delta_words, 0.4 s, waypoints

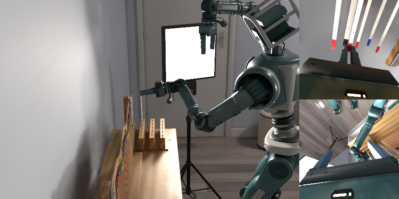R 275 423 1833, 0 100 0, -49 0 -87, 110. L -59 663 1893, -98 17 1, -1 0 -100, 10. Base. Camera 849, -1 35 94, 100 3 0

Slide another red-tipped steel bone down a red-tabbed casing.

R right 0 L up 19 tipaway 0 close 10 B500500500
